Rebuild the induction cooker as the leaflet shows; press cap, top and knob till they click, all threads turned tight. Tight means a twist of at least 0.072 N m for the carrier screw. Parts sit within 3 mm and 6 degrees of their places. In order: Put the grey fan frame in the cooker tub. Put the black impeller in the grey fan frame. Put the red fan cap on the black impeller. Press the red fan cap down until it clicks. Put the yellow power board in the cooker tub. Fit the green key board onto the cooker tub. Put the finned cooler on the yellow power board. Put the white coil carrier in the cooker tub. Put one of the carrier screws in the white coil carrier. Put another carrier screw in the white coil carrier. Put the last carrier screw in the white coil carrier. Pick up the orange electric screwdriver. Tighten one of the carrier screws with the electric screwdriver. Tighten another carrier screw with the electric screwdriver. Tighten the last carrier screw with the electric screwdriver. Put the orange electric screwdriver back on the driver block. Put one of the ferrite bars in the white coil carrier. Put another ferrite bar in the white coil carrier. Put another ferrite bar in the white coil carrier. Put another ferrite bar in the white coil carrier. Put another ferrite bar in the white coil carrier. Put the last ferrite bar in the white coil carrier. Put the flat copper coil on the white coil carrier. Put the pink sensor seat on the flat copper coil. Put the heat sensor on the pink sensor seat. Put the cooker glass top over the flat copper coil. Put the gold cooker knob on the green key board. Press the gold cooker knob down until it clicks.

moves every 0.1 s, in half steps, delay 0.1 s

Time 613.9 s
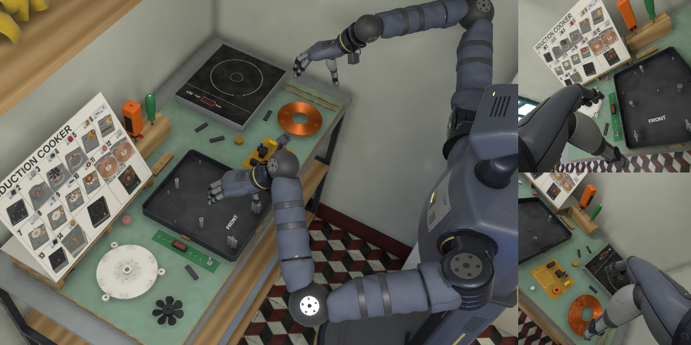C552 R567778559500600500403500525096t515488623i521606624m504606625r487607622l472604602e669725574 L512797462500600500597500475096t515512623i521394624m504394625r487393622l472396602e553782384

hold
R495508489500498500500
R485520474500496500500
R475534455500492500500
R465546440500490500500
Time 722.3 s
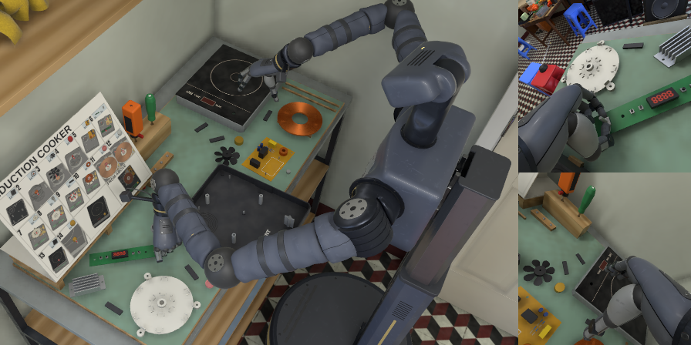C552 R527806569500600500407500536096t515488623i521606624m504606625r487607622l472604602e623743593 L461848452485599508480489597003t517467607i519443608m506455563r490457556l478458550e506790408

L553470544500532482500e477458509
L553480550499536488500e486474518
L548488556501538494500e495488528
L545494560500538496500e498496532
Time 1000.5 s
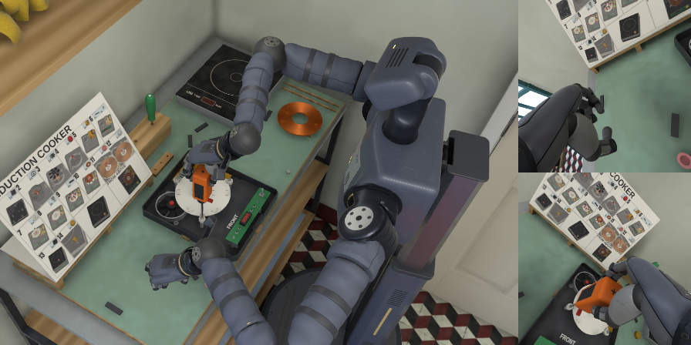C552 R489793474501600500408501539035t515521624i524571625m506571625r490543556l478542551e530746543 L472821415500600500598500481014t518474607i517433608m506456574r490460566l479461559e535762340

hold
hold
hold
hold
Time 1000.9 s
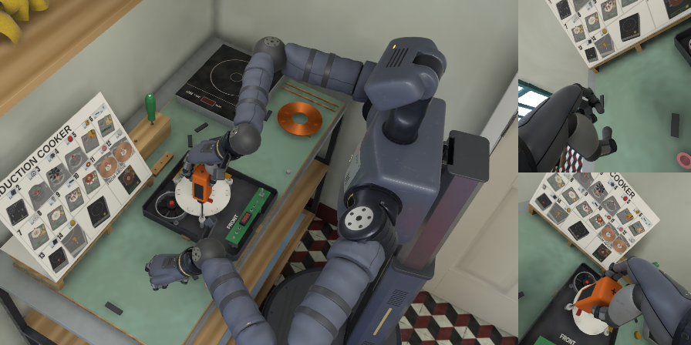C552 R489793474501600500408501539035t515521624i524571625m506572625r490543556l478542551e530746543 L472821415500600500598500481014t518474607i517433608m506456574r490460566l479461559e535762340

hold
hold
R500508502500502498500
hold
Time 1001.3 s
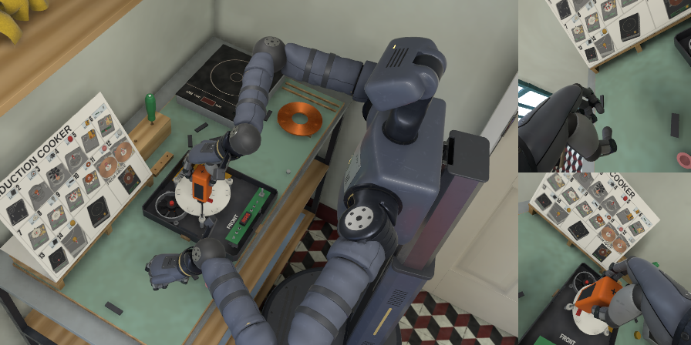C552 R489793474501600500408501539035t515521624i524571625m506572625r490543556l478542551e530746543 L472821415500600500598500481014t518474607i517433608m506456574r490460566l479461559e535762340

R500508500500502498500
R504508500500502500500
R504508502500504500500
R502508502
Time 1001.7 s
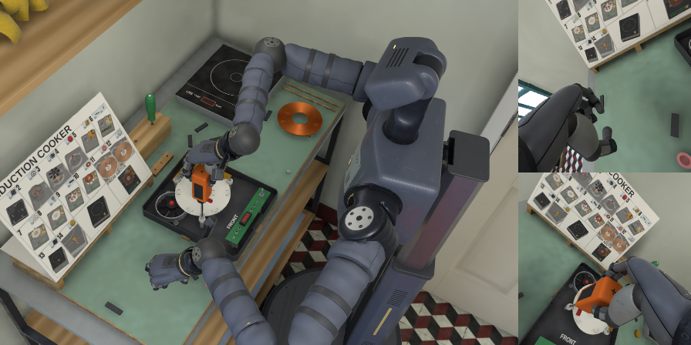C552 R489794474501600500409501541035t515521624i524571625m506572625r490543556l478542551e529746543 L472821415500600500598500481014t518474607i517433608m506456574r490460566l479461559e535762340

R500510500500502498500
R500508500500502498500
hold
R500508500500502498500
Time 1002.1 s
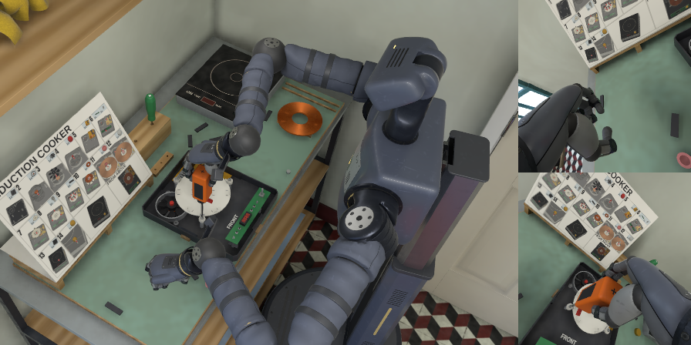C552 R489794474501600500409501542035t515521624i524571625m506572625r490543556l478542551e529746542 L472821415500600500598500481014t518474607i517433608m506456574r490460566l479461559e535762340

hold
R504510500500502500500
R504510498502504500500
hold
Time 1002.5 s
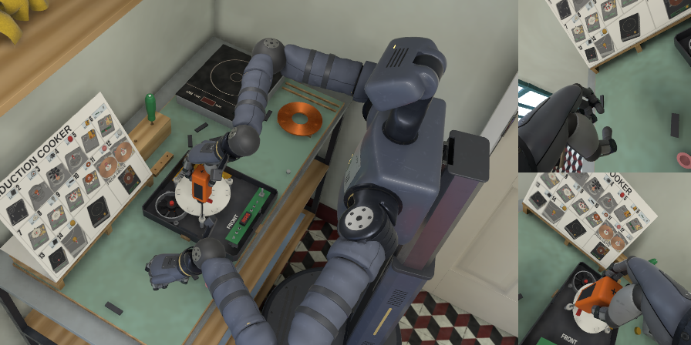C552 R489794474501600500410501544035t515521624i524571625m506572625r490543556l478542551e529747542 L472821415500600500598500481014t518474607i517433608m506456574r490460566l479461559e535762340

R500508500500502498500
hold
R500510502500502498500
R500510502500504498500
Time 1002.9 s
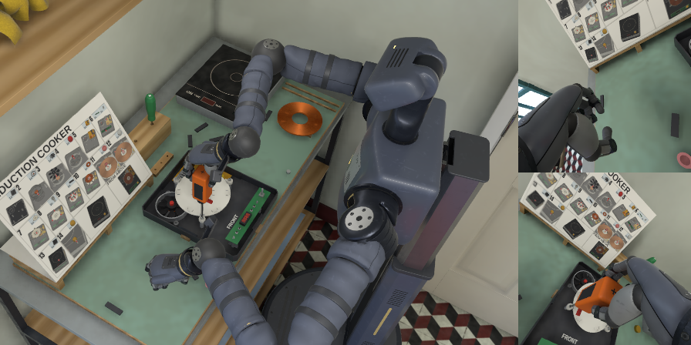C552 R489794474501600501411500545035t515521624i524571625m506572625r490543556l478542551e529747541 L472821415500600500598500481014t518474607i517433608m506456574r490460566l479461559e535762340

hold
hold
R500508500500502498500
hold
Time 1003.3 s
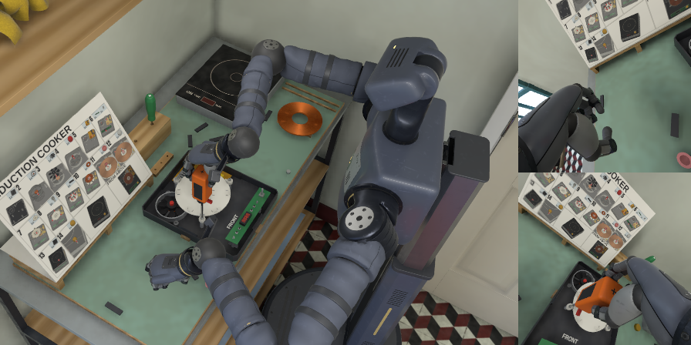C552 R489794474501600501412500547035t515521624i524571625m506572625r490543556l478542551e529747541 L472821415500600500598500481014t518474607i517433608m506456574r490460566l479461559e535762340

R504508500500502500500i497478494
R504508500500504500500
hold
R500508502500502498500
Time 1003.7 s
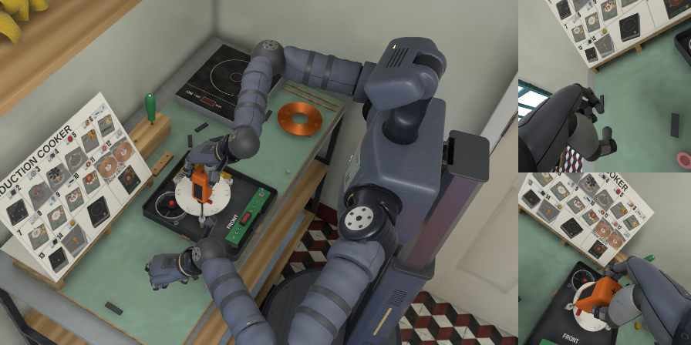C552 R489794474500600500413500549035t516521624i523572625m506572625r490543556l478542551e529747540 L472821415500600500598500481014t518474607i517433608m506456574r490460566l479461559e535762340

R500510502500502498500
hold
R500508500500502498500
R500508500500504498500
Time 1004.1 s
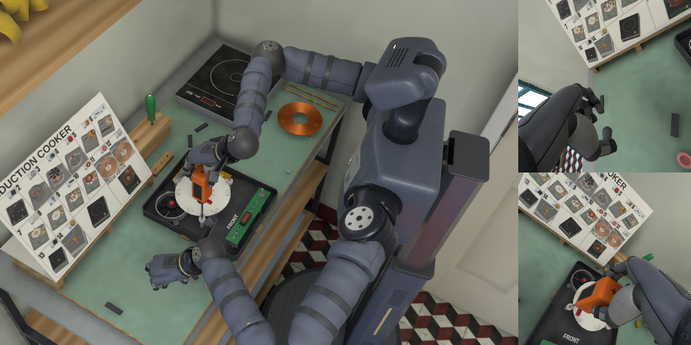C552 R489794474501600500413500550035t516521624i523572625m506572625r490543556l478542551e529747540 L472821415500600500598500481014t518474607i517433608m506456574r490460566l479461559e535762340

hold
R502508500t503539485i498478493
R504508500500502500500
hold
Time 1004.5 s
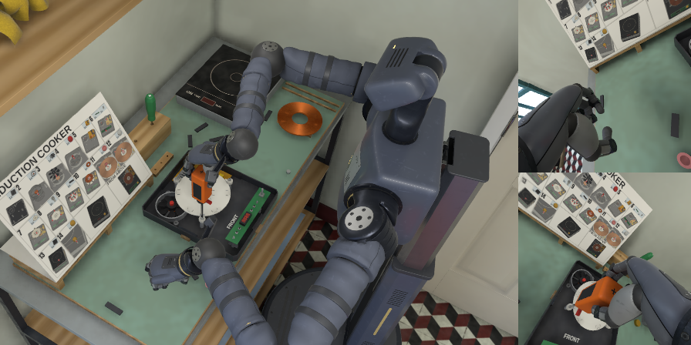C552 R488794474501600500414501551035t516521624i523572625m506572625r490543556l478542551e528747539 L472821415500600500598500481014t518474607i517433608m506456574r490460566l479461559e535762340

R500508500500502498500
R500510500500502498500
R500508500500504498500
hold
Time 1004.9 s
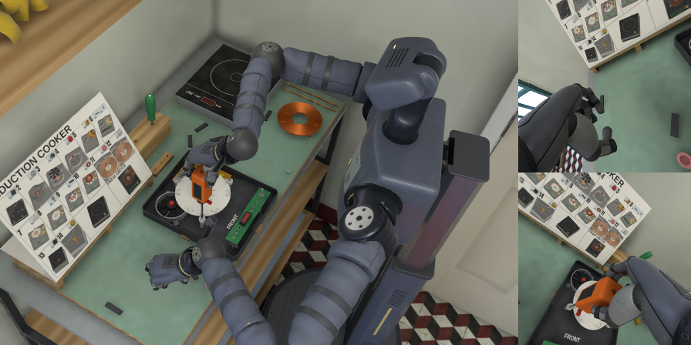C552 R489794474501600500415500553035t515521624i522571625m506571625r490543556l478542551e528747539 L472821415500600500598500481014t518474607i517433608m506456574r490460566l479461559e535762340

hold
R504508502500502500500
hold
R500508500500502498500
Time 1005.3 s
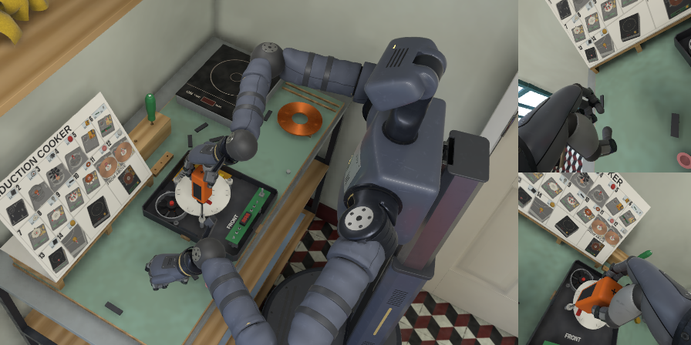C552 R489794474501600500416500554035t515521624i522571625m506571625r490543556l478542551e528747539 L472821415500600500598500481014t518474607i517433608m506456574r490460566l479461559e535762340

R500508500500504498500
hold
R502510500
R500510500500502498500
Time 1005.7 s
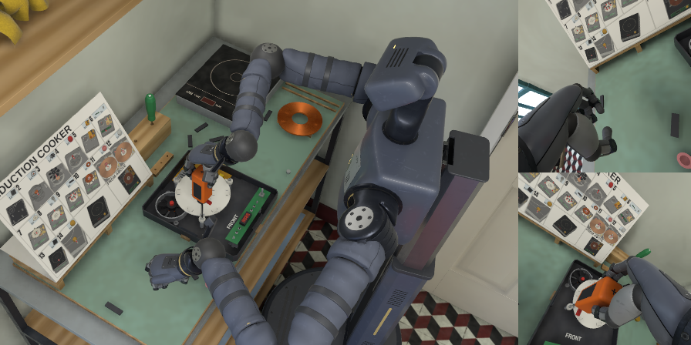C552 R489794474501600500417501556035t515521624i522571625m506571625r490543556l478542551e528748538 L472821415500600500598500481014t518474607i517433608m506456574r490460566l479461559e535762340

hold
Rt502539485
hold
hold
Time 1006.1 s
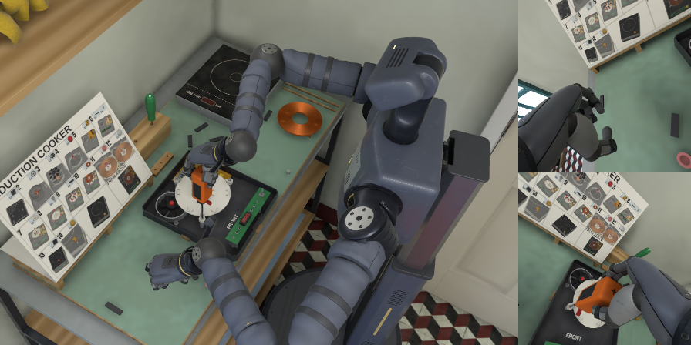C552 R488794474501600500418501557035t515521624i522571625m506572625r490543556l478542551e528748538 L472821415500600500598500481014t518474607i517433608m506456574r490460566l479461559e535762340

hold
hold
hold
hold
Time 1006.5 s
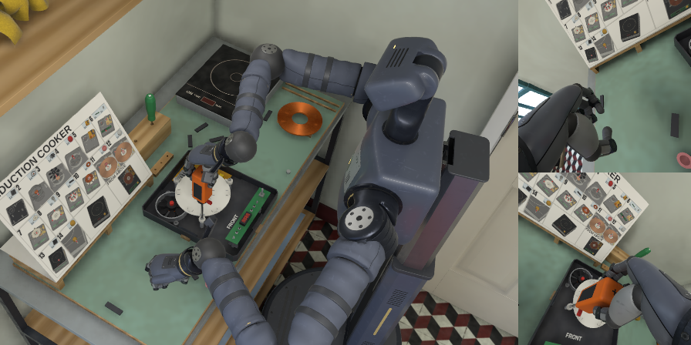C552 R489795474501600500418501557035t513521624i522571625m506572625r490543556l478542551e528748538 L472821415500600500598500481014t518474607i517433608m506456574r490460566l479461559e535762340

Rt507540485
R504506500500502500500
hold
hold
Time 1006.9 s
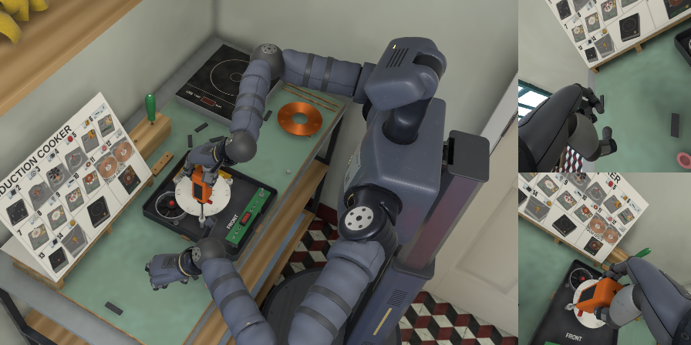C552 R488795474501600500418501557035t511521624i522571625m506572625r490543556l478542551e528748538 L472821415500600500598500481014t518474607i517433608m506456574r490460566l479461559e535762340

Rt510540485i499480494
R502506502
Rt513540485m499478492
R500508500500502498500
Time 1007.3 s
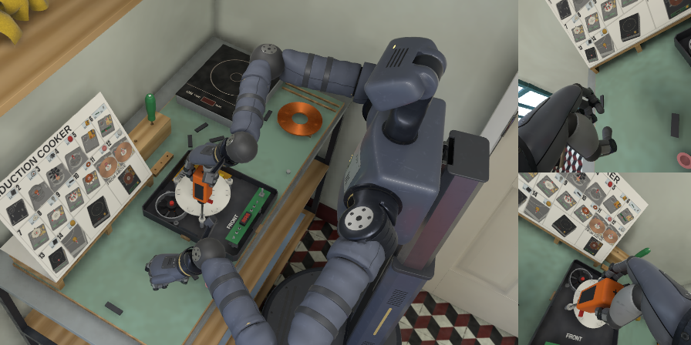C552 R489795474500600500418500557035t509521624i524570625m506573626r490543556l478542551e528748538 L472821415500600500598500481014t518474607i517433608m506456574r490460566l479461559e535762340

hold
R500508500500504498500
R502510500t513540485
R500510500500504498500
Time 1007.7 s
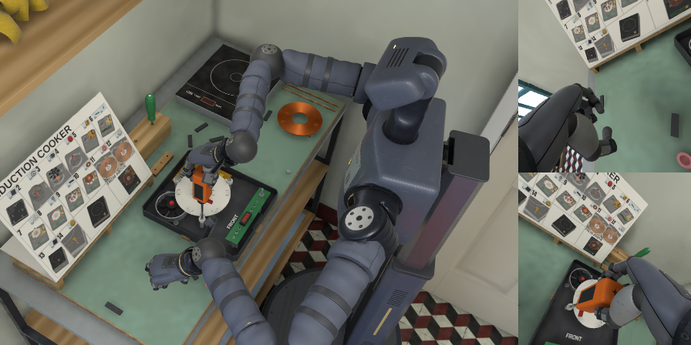C552 R489795474501600501418500558035t510521624i525570625m507573625r490543556l478542551e528748537 L472821415500600500598500481014t518474607i517433608m506456574r490460566l479461559e535762340

R502510500500504498500
R502510500500506498500t515541484i496480494
R502510502
Rt517541484
